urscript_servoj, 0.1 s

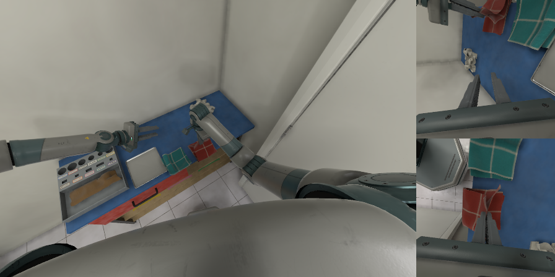R joints 25 4 -33 91 17 -108 105, 560 -62 862, 3 2 -100, 94 34 4, 3. L joints 71 50 -116 98 -38 -4 -151, 637 175 937, 48 -65 -59, -48 36 -80, 30. Torso joints 898. Base. Head -12 58. Camera 123 -12 1608, 51 -11 -85, -21 -98 0
servoj([0.4374, 0.0669, -0.5797, 1.5956, 0.2970, -1.8812, 1.8395]) # right
rq_move(249) # right
servoj([1.2450, 0.8732, -2.0306, 1.7165, -0.6552, -0.0758, -2.6434]) # left
rq_move(196) # left
set_torso([0.898])
set_base([0.000, 0.000, 0.0000])
set_head([-0.2101, 1.0137])

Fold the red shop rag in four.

servoj([0.5350, 0.0051, -0.5816, 1.3460, 0.3168, -1.8879, 1.8056]) # right
rq_move(248) # right
servoj([1.2445, 0.8735, -2.0297, 1.7167, -0.6556, -0.0752, -2.6435]) # left
set_base([0.000, 0.000, -0.0002])
